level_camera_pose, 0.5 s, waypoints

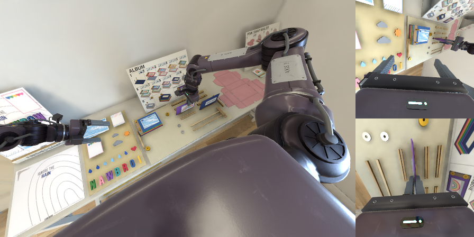R 71 605 492, -4 100 7, -50 -8 86, 5. L -352 503 237, 61 71 36, 61 -71 36, 110. Base. Head -31 58. Camera 700, 0 85 53, 100 0 0
R518651373496600507450492586005 L412626309561571536561429536110 B500500500 E500500

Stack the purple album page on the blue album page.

R518626371496600505452493588000 L419626313561571536561429536110
